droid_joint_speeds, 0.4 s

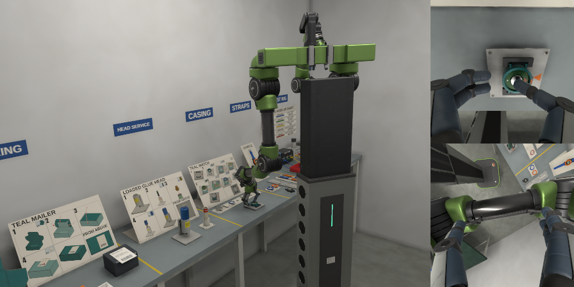R joints -5 81 124 -4 115 2, 276 -197 1652, 0 0 -100, 100 0 0, 126, tips 0 -75 146, 12 74 147, -12 74 147. L joints 9 -11 82 43 -64 90, 385 201 826, 0 0 -100, 45 -90 0, 34, tips 0 26 129, 12 -25 130, -12 -25 130. Torso joints 831. Base. Camera -1396 833 1673, 95 -22 -23, -24 -97 -6

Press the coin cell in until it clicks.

[-0.01, 0.00, -0.01, 0.00, 0.01, 0.00, 0.00, 0.000, 0.000, 0.000, 0.000, 0.000, 0.000, 0.000, 0.000, 0.000, 0.01, 0.02, -0.11, 0.03, 0.06, -0.08, 0.73, 0.000, 0.002, 0.001, 0.000, 0.000, 0.000, 0.000, 0.000, 0.000, -0.001, 0.000, 0.000, 0.000]
